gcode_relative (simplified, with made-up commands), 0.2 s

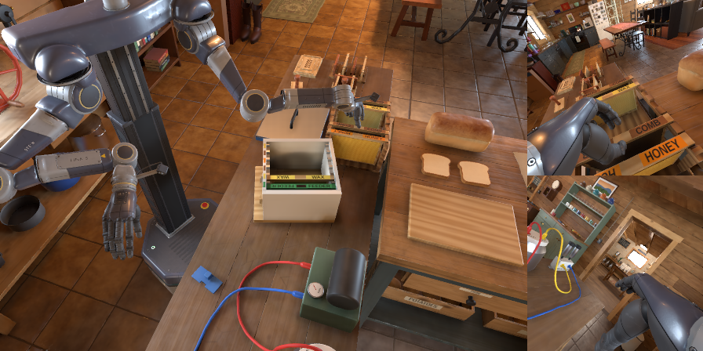R 410 -338 293, 44 -37 -82, 63 -52 57, 96, tips 15 -12 123, 21 106 124, 4 106 125, -13 107 122, -28 104 102. L 543 588 189, 29 18 -94, 45 -89 -3, 28, tips 15 -25 124, 24 -68 125, 6 -68 125, -10 -40 66, -21 -39 59. Base. Camera 961 -434 1065, -44 48 -76, 74 67 -1

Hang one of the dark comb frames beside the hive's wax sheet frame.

T2 G91 G1 X0.4 Y-0.8 Z-0.5 A0.0 B0.0 C0.0 S28.0
